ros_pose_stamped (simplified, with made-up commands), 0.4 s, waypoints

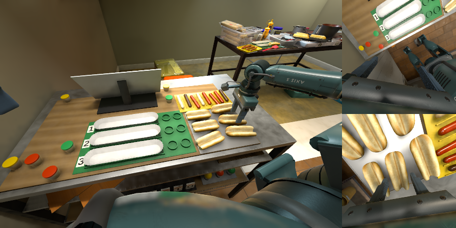R 374 -472 60, 0 0 -100, 91 -42 -1, 59. L 350 140 374, 0 -1 -100, -80 -60 1, 110. Base. Head -24 44. Camera 104 -33 476, 66 -29 -70, -41 -91 0
right_pose: {position: {x: 0.3736, y: -0.4715, z: 0.0599}, orientation: {x: -0.842, y: -0.540, z: 0.001, w: 0.003}}
right_gripper: {position: 0.0592}
left_pose: {position: {x: 0.3505, y: 0.1398, z: 0.3738}, orientation: {x: 0.894, y: -0.448, z: 0.003, w: 0.005}}
left_gripper: {position: 0.1100}
base: {forward: 0.0000, left: 0.0000, turn_left: 0.000}
head: {pan: -0.418, tilt: 0.769}

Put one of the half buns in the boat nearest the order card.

right_pose: {position: {x: 0.3729, y: -0.4726, z: 0.0414}, orientation: {x: -0.841, y: -0.541, z: 0.001, w: 0.003}}
right_gripper: {position: 0.0562}
left_pose: {position: {x: 0.3505, y: 0.1401, z: 0.3735}, orientation: {x: 0.894, y: -0.448, z: 0.003, w: 0.005}}
base: {forward: -0.0001, left: -0.0002, turn_left: 0.000}
